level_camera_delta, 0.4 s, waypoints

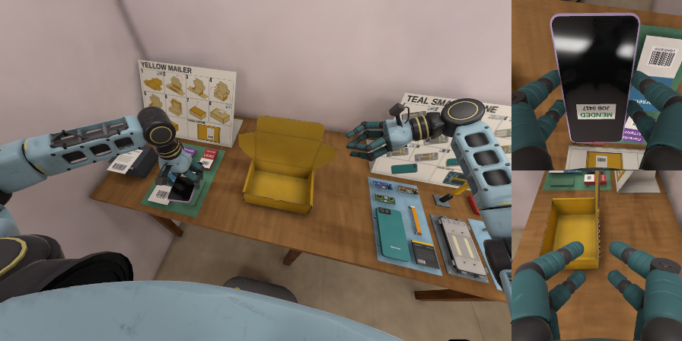R 288 409 380, -80 58 18, 22 0 97, 25, tips 18 -21 131, 19 21 131, -19 21 131, -19 -20 131. L -225 509 319, -1 100 -2, -99 0 14, 66, tips 19 40 131, 19 -42 131, -19 -42 131, -19 41 131. Base. Head 12 55. Camera 628, 0 82 57, 100 0 0

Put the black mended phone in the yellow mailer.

R500500500500500500501t500500500i500500500m500500500r500500500 L536492499499444499485t500485498i500523497m500523497r500478497 B500500500
